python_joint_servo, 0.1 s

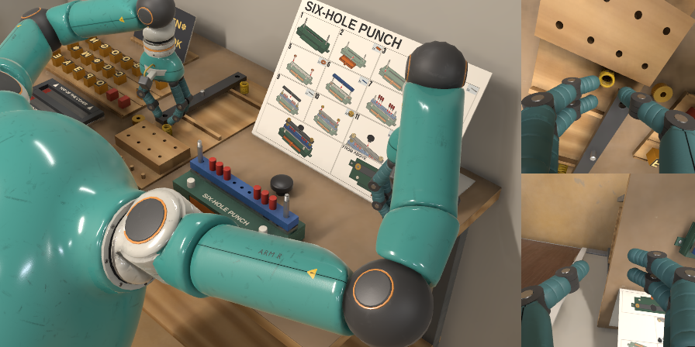R joints 150 112 -91 111 -66 112 109, 381 -413 213, 0 0 -100, -25 97 0, 40, tips 0 -29 146, 12 28 146, -12 28 146. L joints 87 68 -35 124 -86 111 -173, 427 202 59, 0 0 -100, -39 92 0, 19, tips 0 19 145, 12 -17 146, -12 -18 146. Torso joints 349. Base. Camera -308 -796 909, 55 54 -64, 71 -71 1
right.servo_j([2.625, 1.958, -1.583, 1.942, -1.151, 1.957, 1.903])
right.gripper.move(0.040)
right.move_thumb(0.000, -0.029, 0.146)
right.move_index(0.012, 0.028, 0.146)
right.move_middle(-0.012, 0.028, 0.146)
left.servo_j([1.526, 1.183, -0.605, 2.165, -1.494, 1.937, -3.012])
left.gripper.move(0.019)
left.move_thumb(0.000, 0.019, 0.145)
left.move_index(0.012, -0.017, 0.146)
left.move_middle(-0.012, -0.018, 0.146)
torso.move(0.349)
base.move(0.000, 0.000, 0.000)

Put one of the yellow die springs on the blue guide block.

right.move_index(0.012, 0.028, 0.147)
right.move_middle(-0.012, 0.028, 0.147)
left.servo_j([1.527, 1.183, -0.606, 2.166, -1.494, 1.937, -3.011])
left.gripper.move(0.012)
left.move_thumb(0.000, 0.015, 0.145)
left.move_index(0.012, -0.012, 0.146)
left.move_middle(-0.012, -0.014, 0.146)
